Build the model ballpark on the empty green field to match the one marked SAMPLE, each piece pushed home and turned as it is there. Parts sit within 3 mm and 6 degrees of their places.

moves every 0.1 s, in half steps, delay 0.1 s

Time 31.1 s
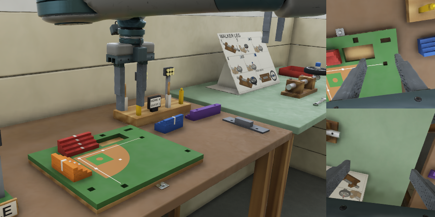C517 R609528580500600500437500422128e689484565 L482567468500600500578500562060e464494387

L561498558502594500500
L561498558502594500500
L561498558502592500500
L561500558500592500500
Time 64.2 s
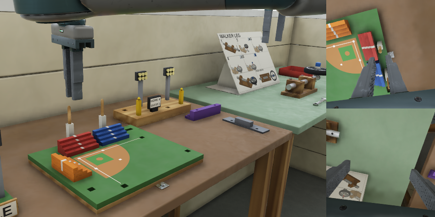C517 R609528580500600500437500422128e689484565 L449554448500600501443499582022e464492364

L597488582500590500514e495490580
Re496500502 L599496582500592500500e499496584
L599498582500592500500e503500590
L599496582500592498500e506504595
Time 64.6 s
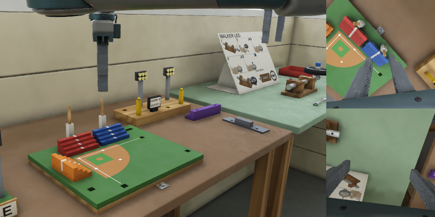C517 R609528581500600500437500422128e689484565 L466552463499600500493500600036e463491378

L599500582500590498500e508500593
L597500582500590498500e512504595
L597498582502590500500e516502597
L597498582502590500500e522500604
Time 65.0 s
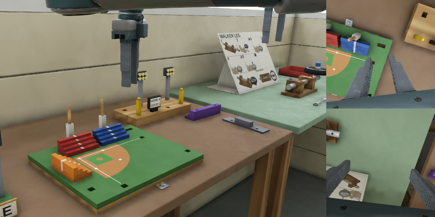C517 R609528581500600500437500422128e690484565 L482553477500600500544500590036e465491394

L597498580502590500500
L599498580500592500500
L599498580500592500500
L597498582500592500500
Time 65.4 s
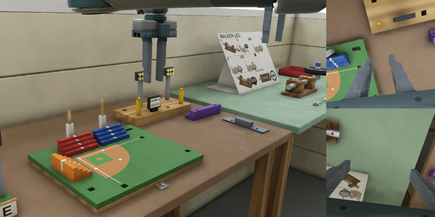C517 R609528580500600500437500422128e689484565 L498553491500600500583501555036e470490411

L597500582502590498500
L597502582502590498500
L597508582502590498500
L597516582502592500500
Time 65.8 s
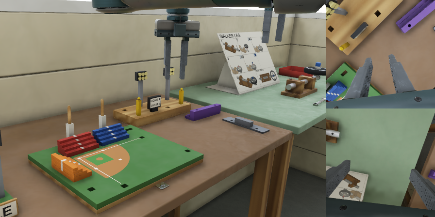C517 R609528580500600500437500422128e689484565 L514553505500600500600500506036e478490428

L597528580502590500500
L597540580502590500500
L592556576502586500500
L586574571502580500500
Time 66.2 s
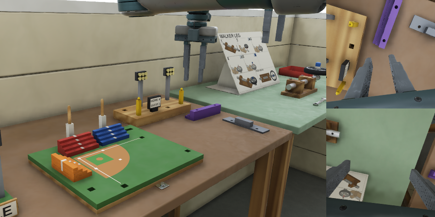C517 R609528581500600500437500422128e689484565 L530559519500600500589500455036e490493444

L571584558502566500500
L551590543502550500500
L532582526502532500500
L517566511
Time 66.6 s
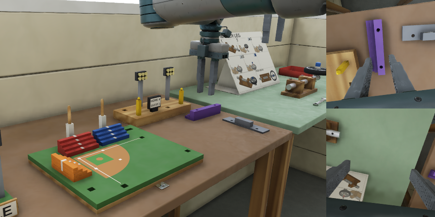C517 R609528581500600500437500422128e689484565 L540574528500600499570500429036e500501453

L508544502502506500500
hold
hold
hold
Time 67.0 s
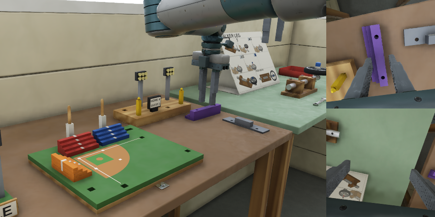C517 R609528580500600500437500422128e689484565 L541580528500600500568500427036e501504453

hold
L500504498
L498512500
L498524500
L498534498
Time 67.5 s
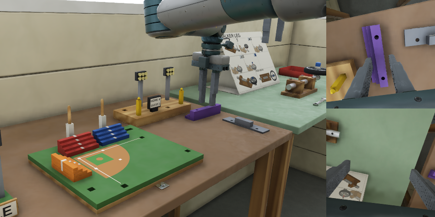C517 R609528580500600500437500422128e689484565 L541581528500600500568500427036e502505453

L500532498
L500526496
L500514498
hold
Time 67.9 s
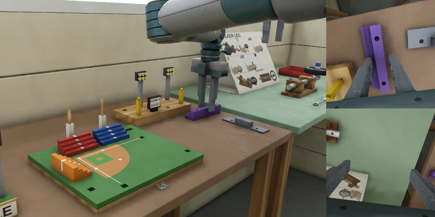C517 R609528581500600500437500422128e689484565 L541586528500600500568500427036e502508453

L500500498
hold
L500498498500502500464
hold
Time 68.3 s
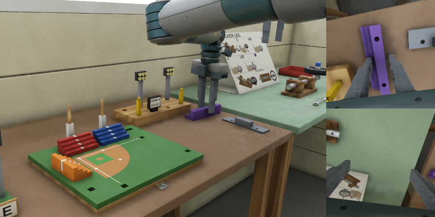C517 R609528580500600500437500422128e689484565 L541587529500600500568500427031e502508453

hold
hold
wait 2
L500484496
L500468494500498500500
